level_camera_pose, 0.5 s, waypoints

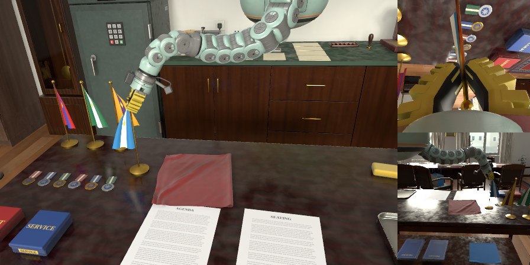R -237 380 954, -49 86 -13, 25 -1 -97, 4. Camera 631, -2 45 89, 100 5 0
R441595489451586487525499403004

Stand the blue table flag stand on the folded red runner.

R441589489451586487525499403000
